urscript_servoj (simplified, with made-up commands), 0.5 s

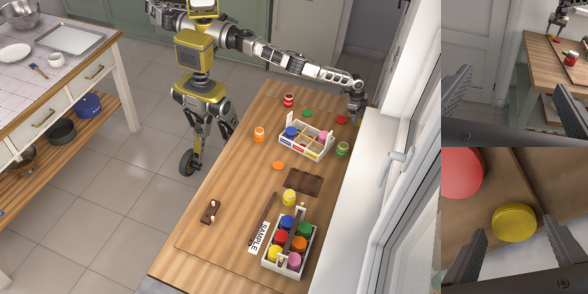R joints 90 105 -115 45 -83 59 -137, 92 -827 40, -5 -28 -96, 98 -18 0, 64. L joints 72 60 -90 128 -27 20 -83, 335 7 204, 3 -99 -17, -100 -3 0, 90. Torso joints 417. Base. Camera -1376 -961 1328, 57 37 -74, 50 -86 -4
right: servoj([1.5646, 1.8281, -2.0155, 0.7882, -1.4459, 1.0326, -2.3980])
right: rq_move(107)
left: servoj([1.2550, 1.0511, -1.5684, 2.2309, -0.4708, 0.3445, -1.4440])
left: rq_move(46)
set_torso([0.417])
set_base([0.000, 0.000, 0.0000])

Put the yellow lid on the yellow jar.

right: servoj([1.6037, 1.7881, -2.1323, 0.7206, -1.3584, 0.9915, -2.4395])
left: servoj([1.2541, 1.0511, -1.5678, 2.2306, -0.4704, 0.3450, -1.4447])
left: rq_move(44)
set_base([0.000, 0.000, -0.0002])
